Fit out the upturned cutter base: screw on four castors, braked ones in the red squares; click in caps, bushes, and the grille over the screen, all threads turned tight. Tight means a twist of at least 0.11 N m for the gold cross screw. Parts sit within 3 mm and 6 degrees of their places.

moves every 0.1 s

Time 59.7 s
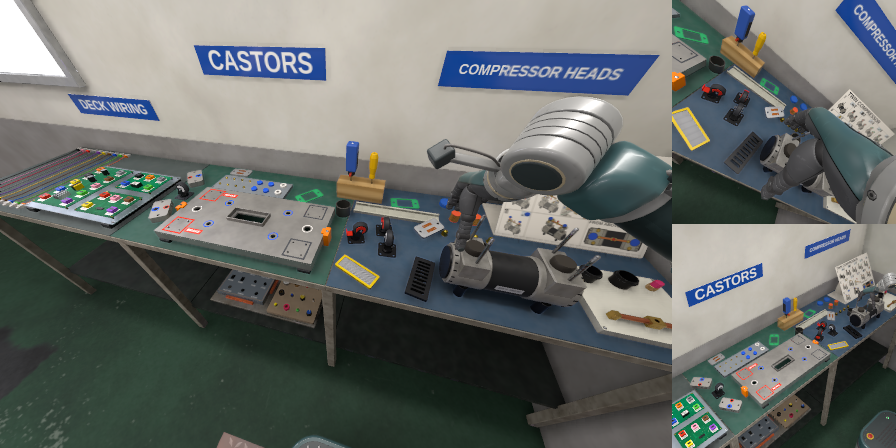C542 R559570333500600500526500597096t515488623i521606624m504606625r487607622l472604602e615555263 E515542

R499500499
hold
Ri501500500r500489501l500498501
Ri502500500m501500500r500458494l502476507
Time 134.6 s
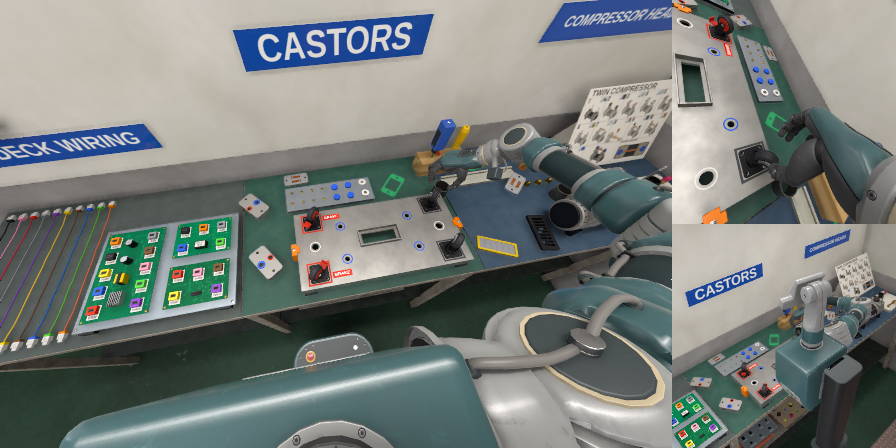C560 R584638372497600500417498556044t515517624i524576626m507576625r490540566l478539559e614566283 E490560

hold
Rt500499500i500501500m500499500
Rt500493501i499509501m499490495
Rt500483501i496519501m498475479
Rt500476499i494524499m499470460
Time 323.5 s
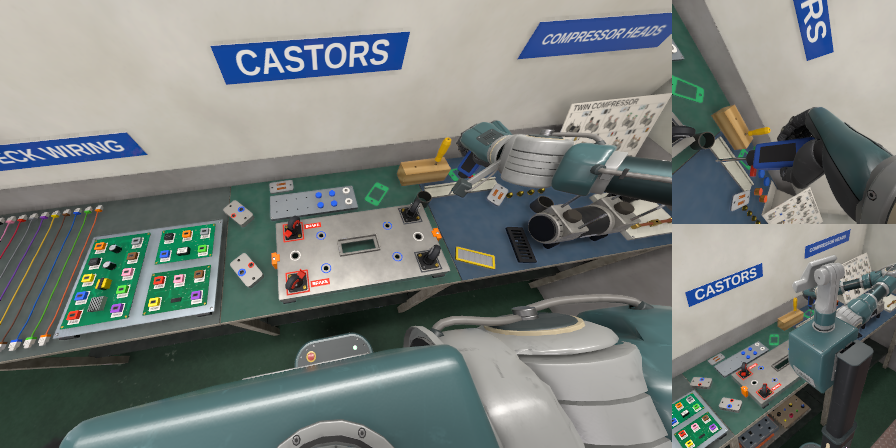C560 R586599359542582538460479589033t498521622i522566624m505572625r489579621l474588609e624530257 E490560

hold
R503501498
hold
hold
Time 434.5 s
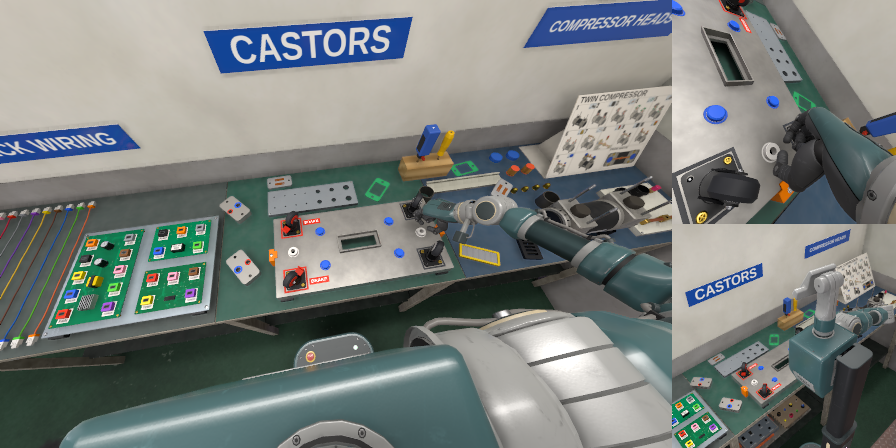C560 R573656342500600501428499570005t518533606i518562608m506544574r490539564l478540558e623572257 E490560

R502463496i500499500
R503473496r500501501
R503482497i500499500l500499501
R503491497
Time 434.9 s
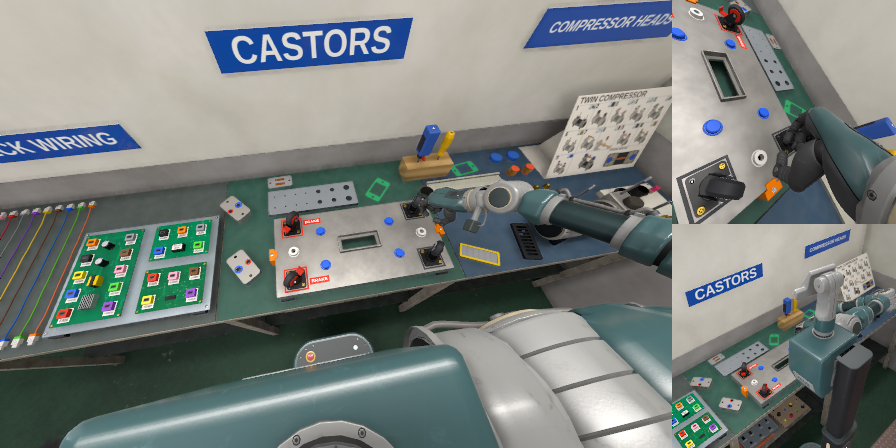C560 R573644342500600501429500570005t518532607i518562608m506543574r490540566l478540559e626555261 E490560

hold
hold
Rl501500500
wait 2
R504499495
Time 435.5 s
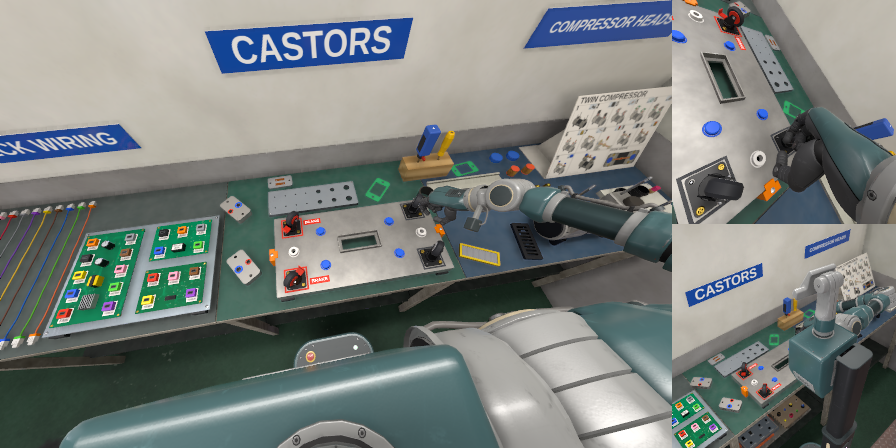C560 R573643342500600500428500570005t518533607i518561608m506543574r490540566l479539559e626554262 E490560

hold
R504499495
hold
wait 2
Rt500500501i500501502m500500501
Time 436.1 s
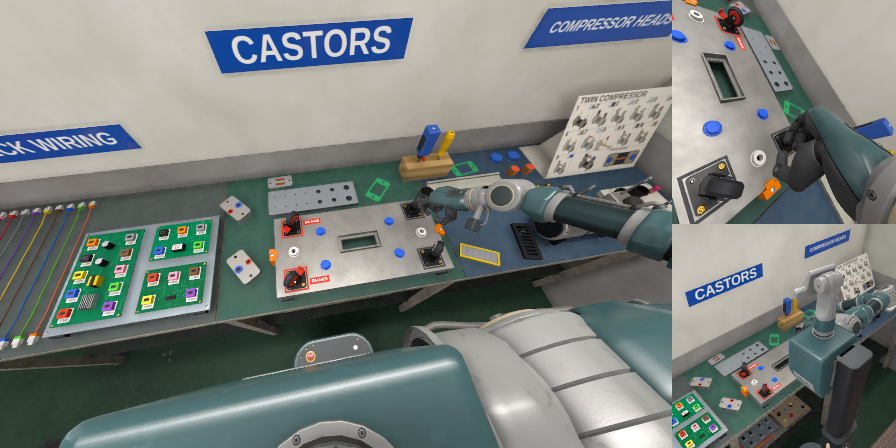C560 R573643342500600500428500570005t518533607i518561608m506543574r490540566l479539559e625553262 E490560

Rt500494508i499510511m499501512
Rt500477517i501525517m498512532
Rt499463516i504537513m498542546
Rt500467507i506528504m501554536
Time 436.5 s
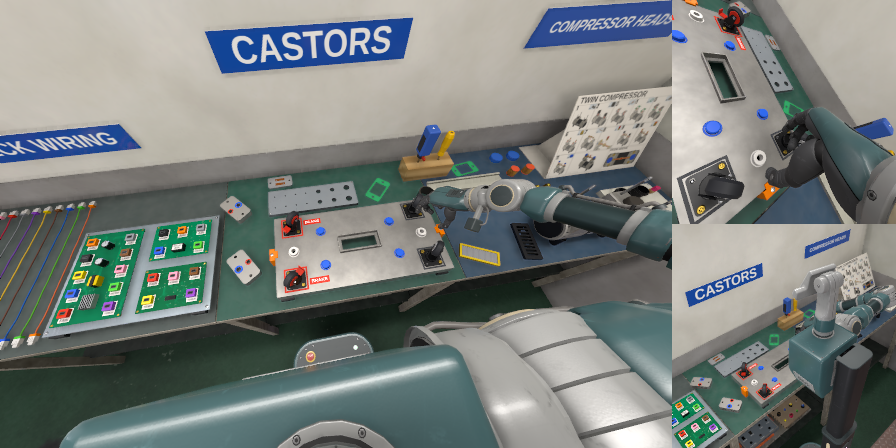C560 R573643342500600500428500570065t517503625i520596627m504569619r490540566l479539559e625553262 E490560

Rt498479499i505514499m502546516
Rt498490498i503506498m502526502
Ri501506498
hold
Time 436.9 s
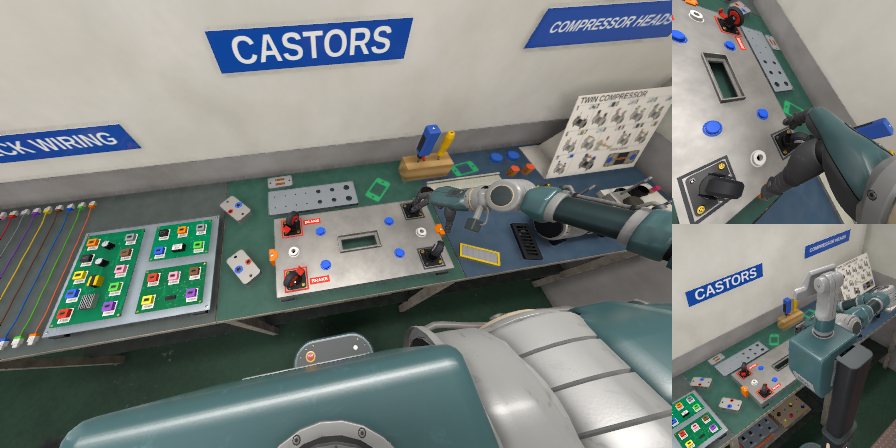C560 R573643342500600500428500570096t515488623i523604625m506606626r490540566l479539559e625553262 E490560

hold
R503498496500501500500t500505501i500495500m500495499
R502497496500503500500t500511501i500489500m500489499
R500494498500507500500t500513501m500488500
R498493499500510501500t500513500i501494498m500487500
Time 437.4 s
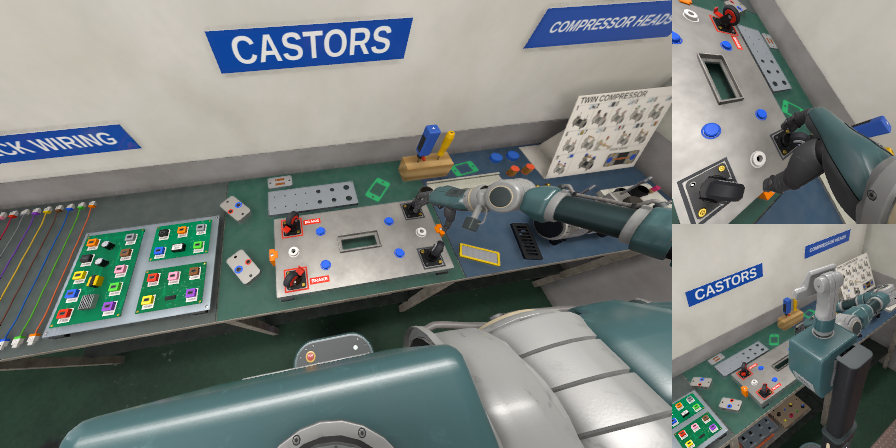C560 R572642342500600500432500573081t515498624i523593626m506596625r490540566l479539559e625551263 E490560

R497492499500511501500t500505500i501493499m500494500
R497492499500510500500t500506500i500494500m500495500
R498493499500508500500t500506500i500497500
R500496498501506500500t500517499i499494500m500492499r500500498l500500498
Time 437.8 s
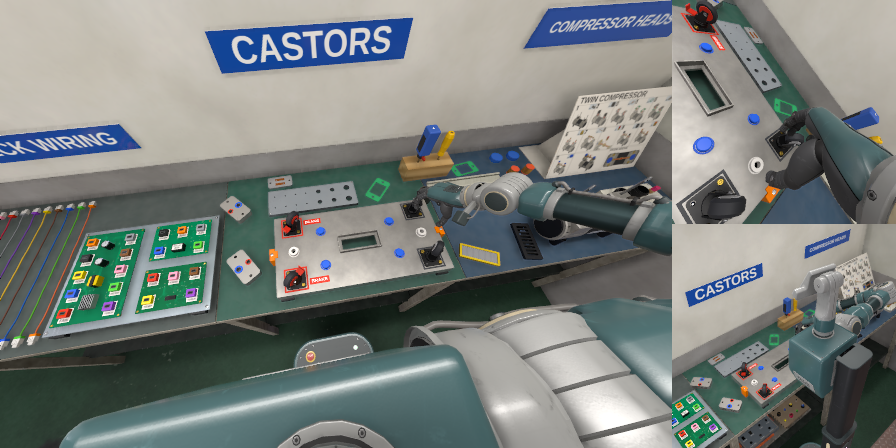C560 R570639343500600500443500582065t515507624i524586625m506588625r490540566l479539559e625549264 E490560

R501498497t500502500i500498500m500499500r499500500l500500501
Rt500496500i500501500m500500501r500500501l500500501
Ri500502500m500502501r500500501l500500501
hold
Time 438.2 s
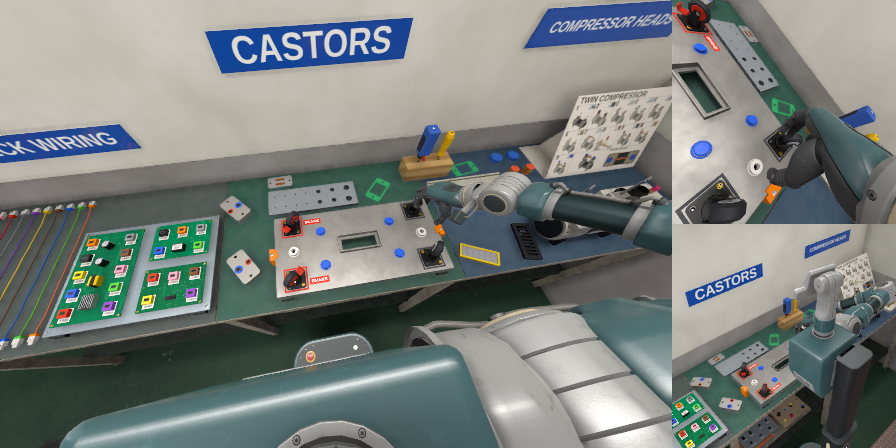C560 R570639344500600501445499583060t515510624i524585625m506586625r490540566l479539560e625548264 E490560

hold
B498496500
B494489500
B488481500
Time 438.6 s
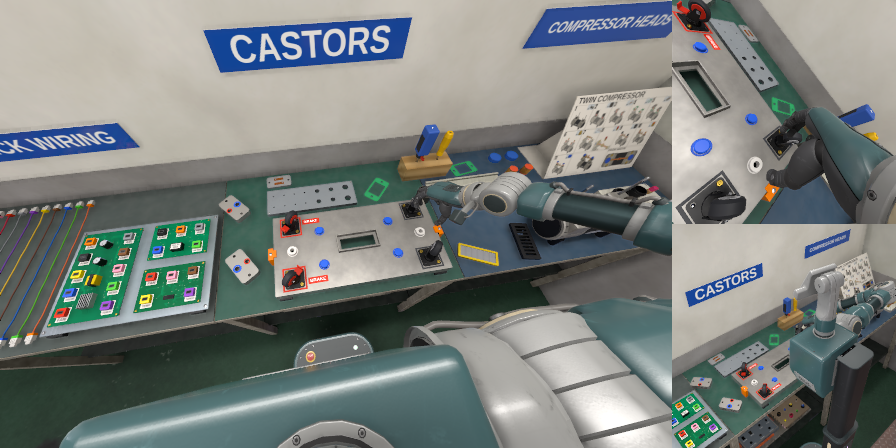C560 R570639343500600501445499583062t515508624i523585625m506586625r490540566l479539560e625548264 E490560

B484473499
R505499494 B480466499
R504499494 B477460499
B474456499
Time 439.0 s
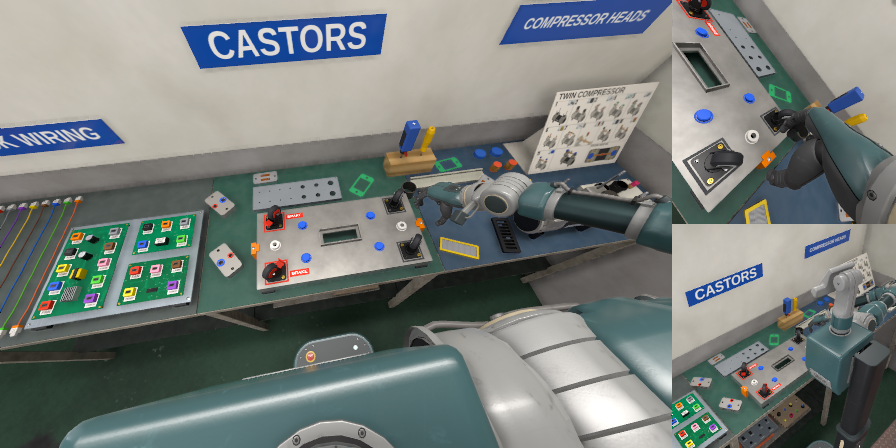C560 R571639343500600501445499583062t515508624i523585625m506586625r490540566l479539560e623547265 E490560

B472453499
B471452499
B470451499
B471452499
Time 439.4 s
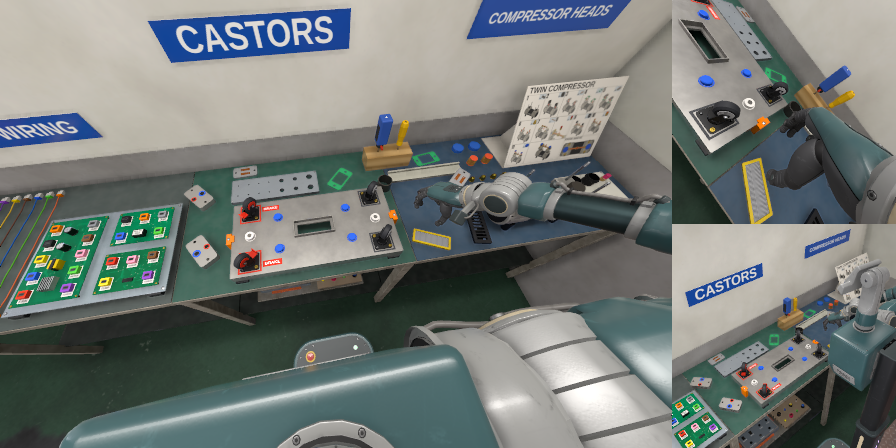C560 R570639343500600501445499583062t515508624i523585625m506586625r490540566l479539560e622547265 E490560

B473454499
B475458499
B478463500
B482467501
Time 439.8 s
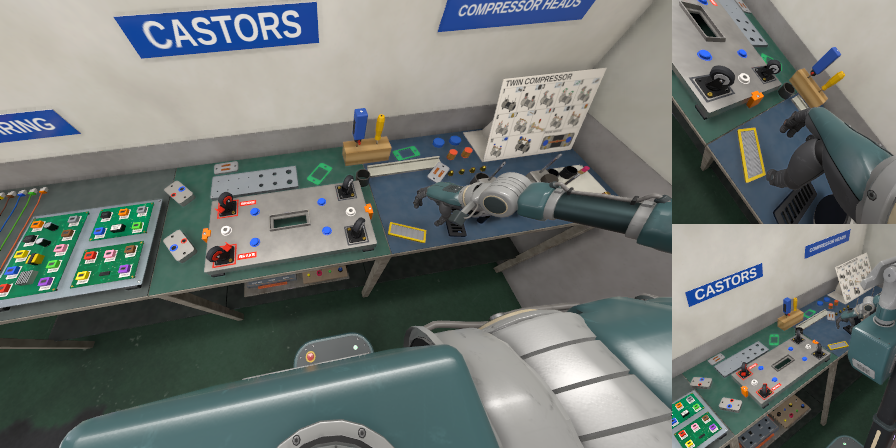C561 R569640342499600500445499583062t515508624i523585625m506586625r490540566l479539560e622546261 E490560

B485474500
R498495490 B489483499
R500497492 B494491500
hold
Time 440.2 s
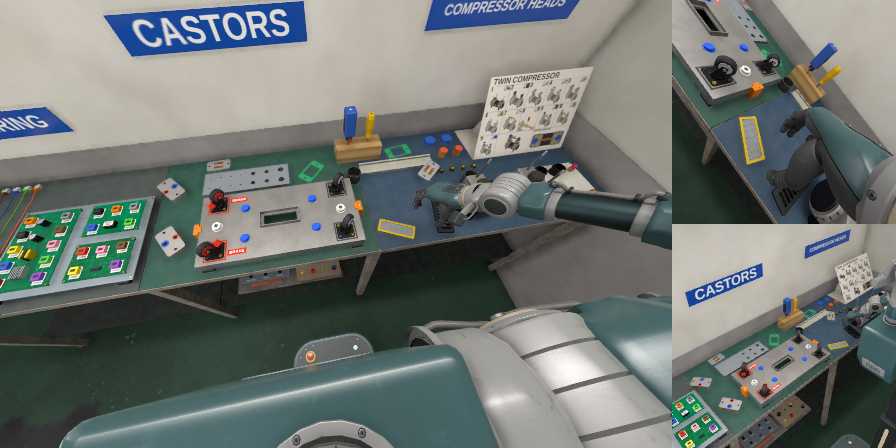C561 R568639341499600500444499583062t515508624i523585625m506586625r490540566l479539560e622544263 E490560

hold
hold
hold
R503498492
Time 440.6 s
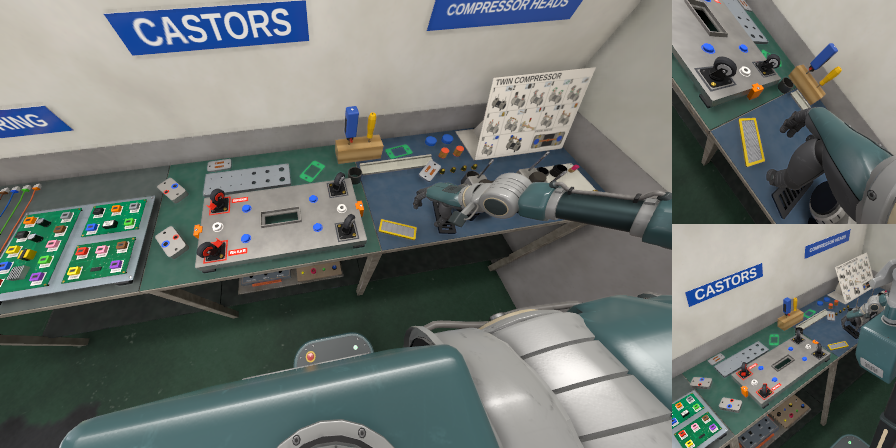C561 R568639341499600500444499583062t515508624i523585625m506586625r490540566l479539560e623544262 E490560

hold
hold
hold
hold
R500501495501503499500
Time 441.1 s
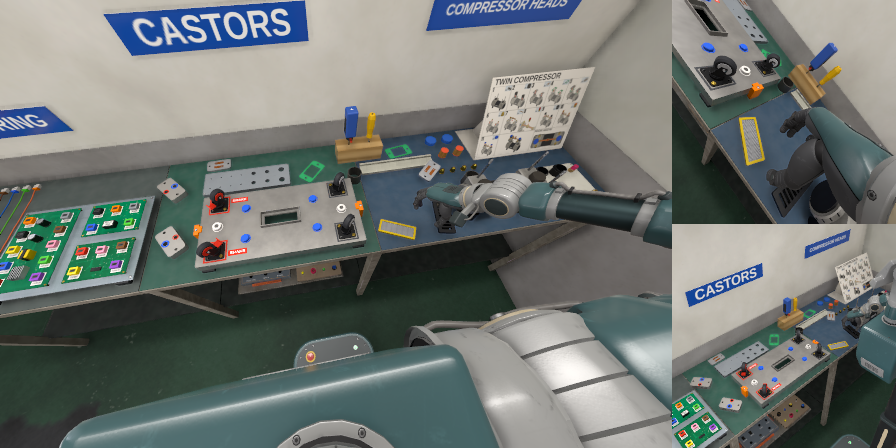C561 R568639341499600500444499583062t515508624i523585625m506586625r490540566l479539560e623544262 E490560

R499504496501505499500
R497508496500510500500e502555485
R496511496500514500500e499565482
R492516499501517500500e492584479
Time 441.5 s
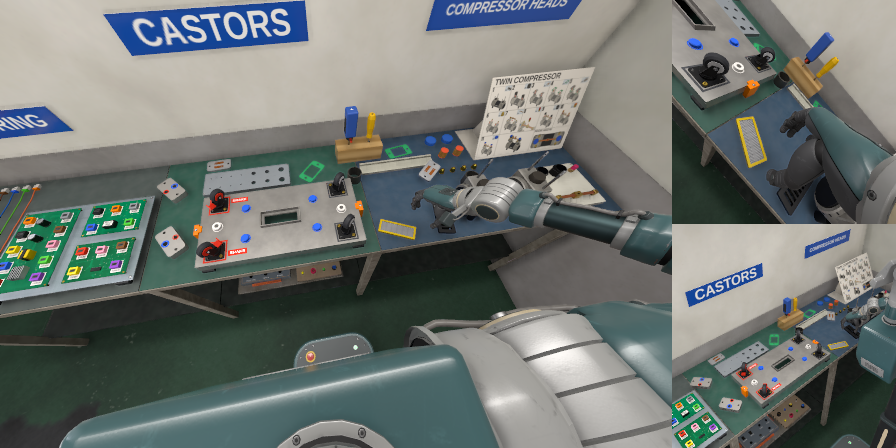C561 R567642342499600500455499589062t515508624i523585625m506586625r490540566l479539560e624556258 E490560

R490520502502520499500e484591481
R488521504502521500500
R487521505501520500500
R488522504500520500500
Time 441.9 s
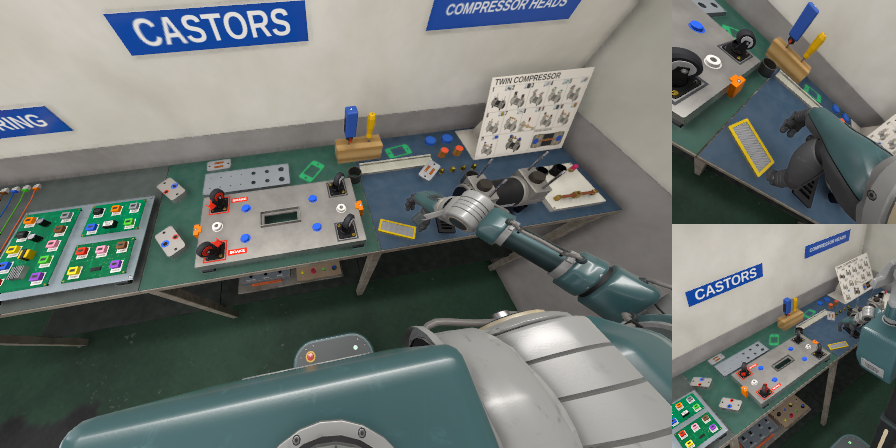C561 R562651344499600501481498598062t515508624i523585625m506586625r490540566l479539560e617586251 E490560

R489522504500520500500
R489523503501521500500
R490522503501520499500
R491521502500518499500
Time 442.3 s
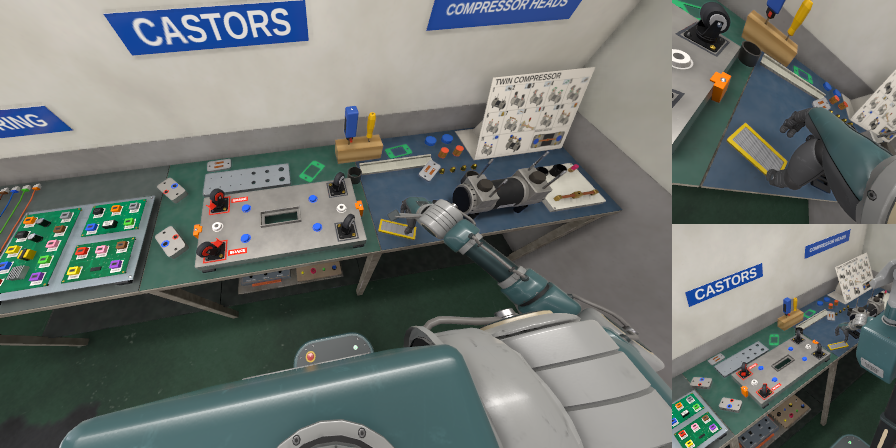C561 R558660346499600502510498599062t515508624i523585625m506586625r490540566l479539560e605605249 E490560

R492517502500515499500
R494513501500511500500
R496508500500507500500
R499504499500504500500
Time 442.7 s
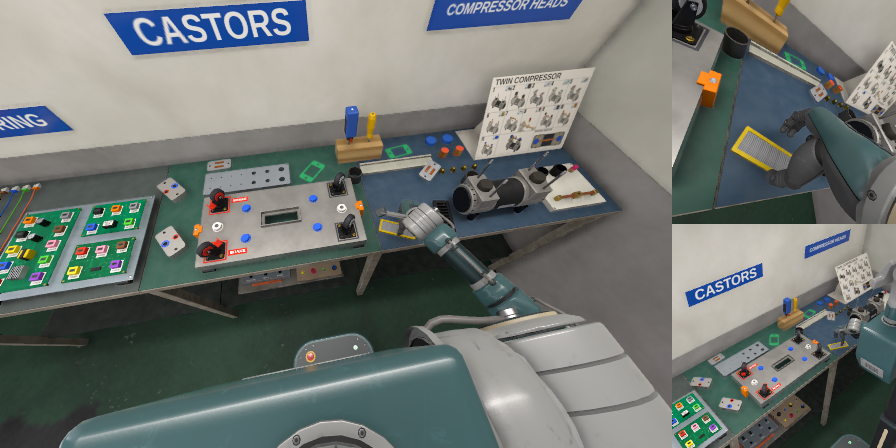C561 R556665348500600501526499596062t515508624i523585625m506586625r490540566l479539560e597613250 E490560

hold
hold
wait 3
R498501499
R497501499
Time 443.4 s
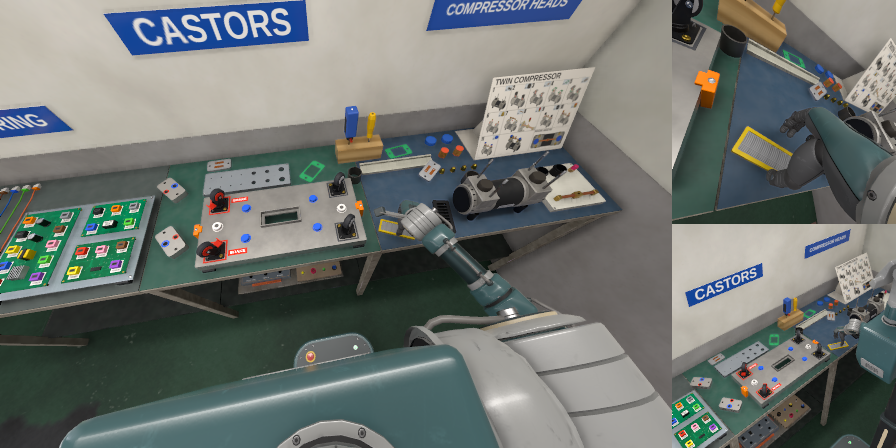C561 R555666348500600501528499596062t515508624i523585625m506586625r490540566l479539560e596614250 E490560

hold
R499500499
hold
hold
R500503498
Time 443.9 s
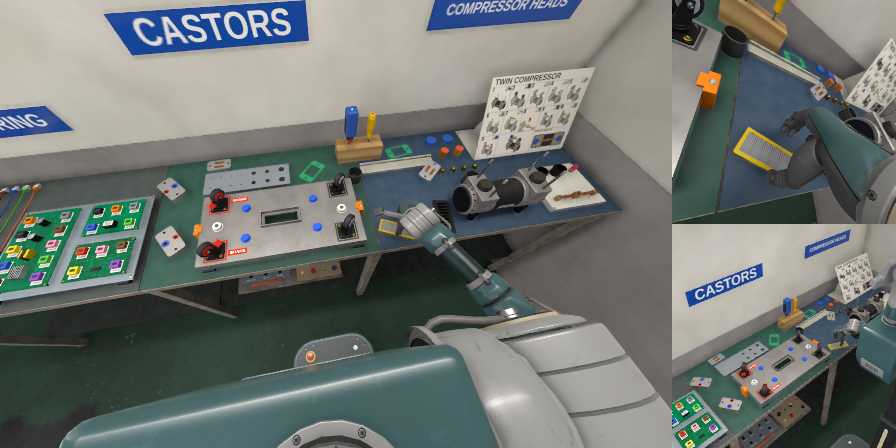C561 R555666348500600501528499596062t515508624i523585625m506586625r490540566l479539560e596614250 E490560

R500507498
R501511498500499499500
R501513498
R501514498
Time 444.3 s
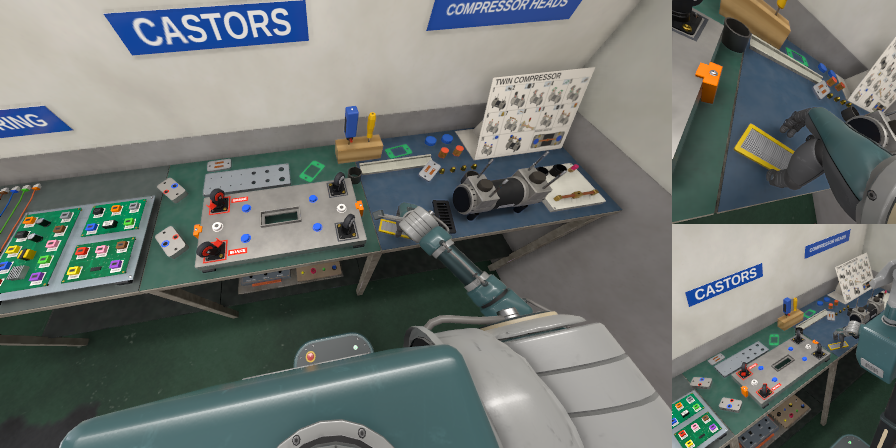C561 R556670348500600501527499596062t515508624i523585625m506586625r490540566l479539560e595615250 E490560

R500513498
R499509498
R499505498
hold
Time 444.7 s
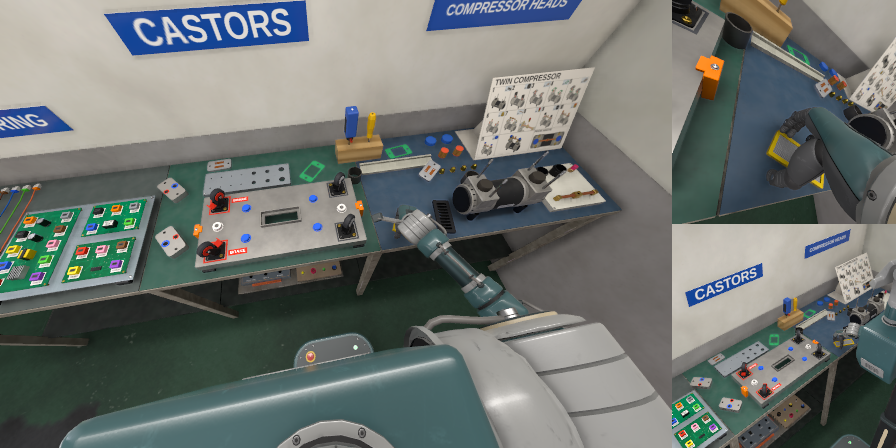C561 R556673348501600502527498596062t515508624i523585625m506585625r490540566l479539560e594616250 E490560

hold
R500500498
R500496498
R501490498m501500501e501497511
R504485498e504495511
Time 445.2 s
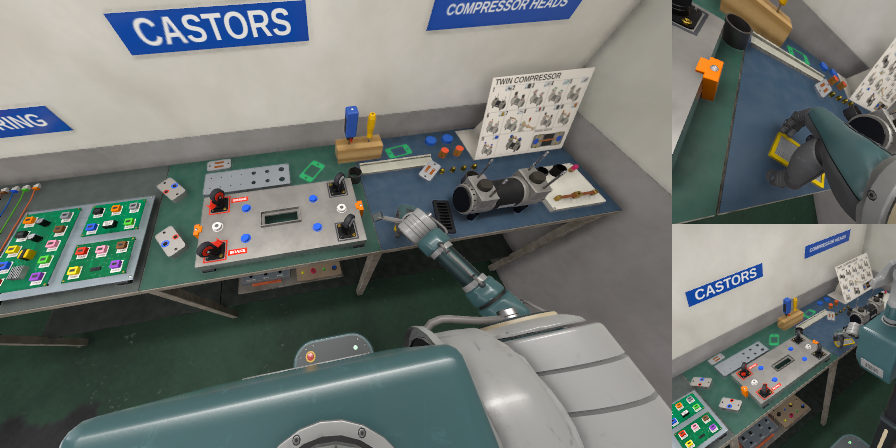C561 R556671348500600501527499596063t515508624i523585625m506586626r490540566l479539560e595615249 E490560

R511485498501501500500e506493509
R517488498501502500500
R522493498500502500500m499500499
R523497497499502500500
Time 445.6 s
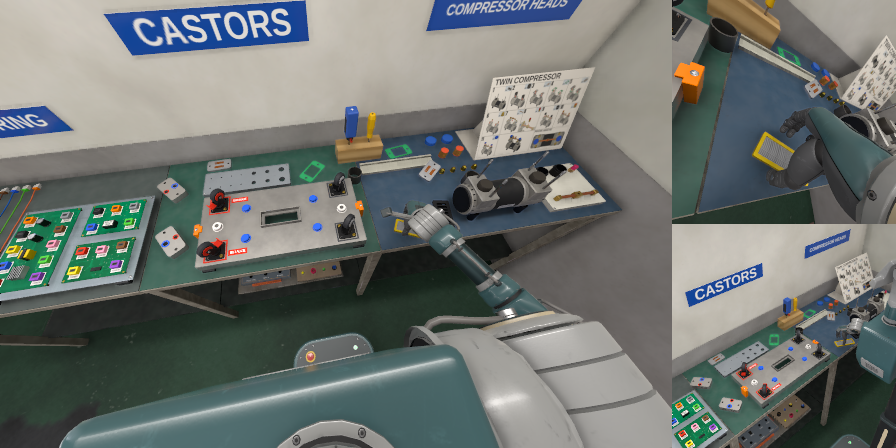C561 R562666348500600502529498596062t515508624i523585625m507585626r490540566l479539560e600611249 E490560

R520500497499502500500
R514501497
R506501498500501500500
hold
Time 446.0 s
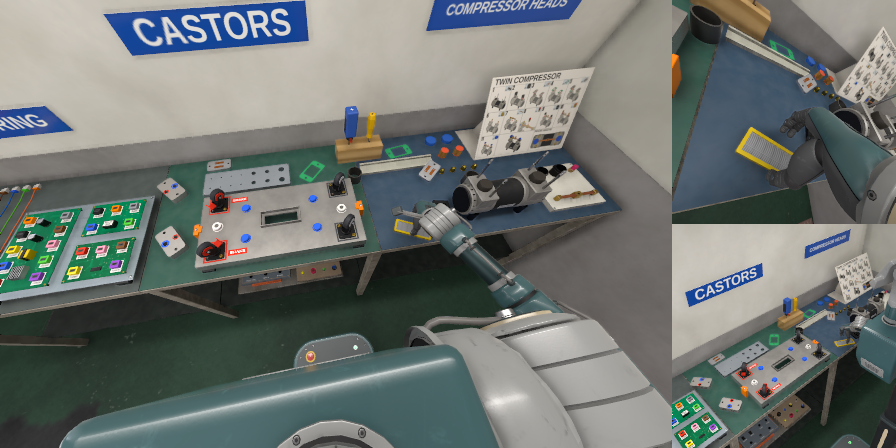C561 R568666348500600501531499595063t515508624i523585625m506586625r490540566l479539560e602608247 E490560

hold
hold
hold
R501503498
R502506498
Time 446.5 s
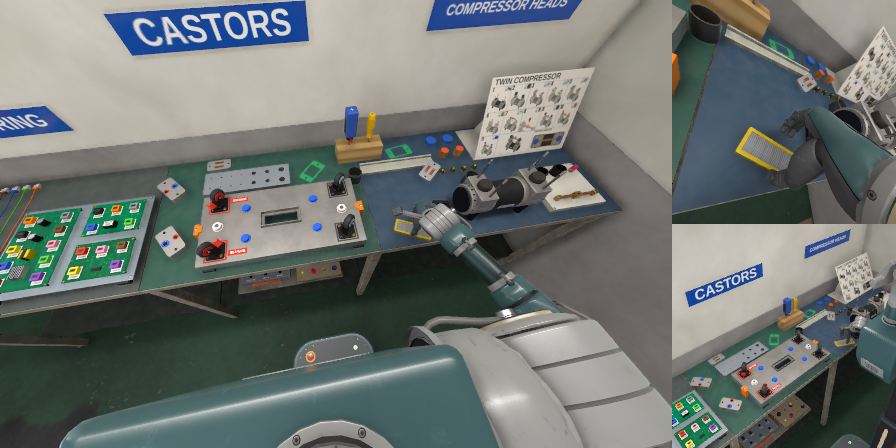C561 R568667348500600501531499595063t515508624i523585625m506586625r490540566l479539560e602608247 E490560

R503511498500499500500
R503513498
R502514498
R501512498
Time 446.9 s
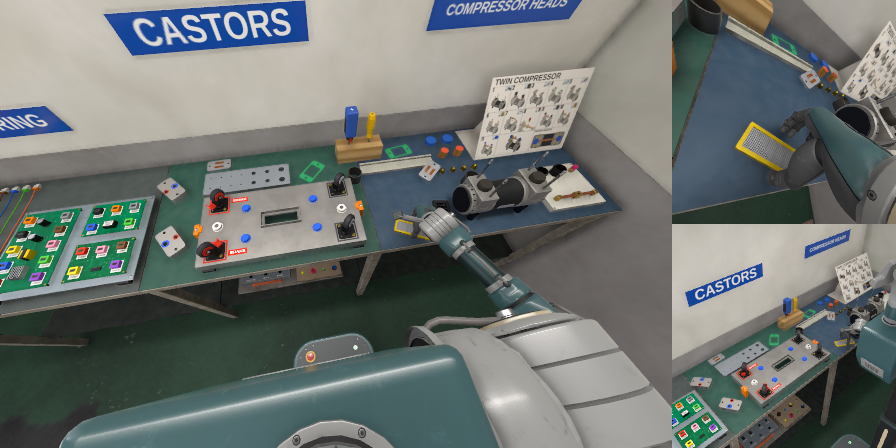C561 R569672348500600501530499595063t515508624i523585625m506586625r490540566l479539560e601609247 E490560

R500509498
R500505499
hold
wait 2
Rt500506500i500494500m500495500
